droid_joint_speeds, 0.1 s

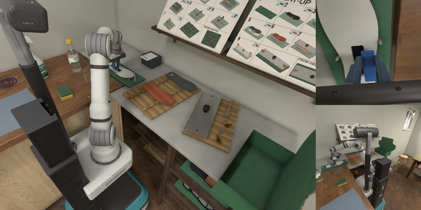R joints -44 19 93 5 62 -49, 441 391 57, 2 13 -99, -100 0 -2, 23. Torso joints 345. Base. Camera -182 -516 711, 57 46 -68, 68 -73 8

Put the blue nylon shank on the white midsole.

[0.10, 0.20, -0.12, 0.02, -0.06, -0.11, 0.89, 0.000, 0.000, 0.000, 0.00]
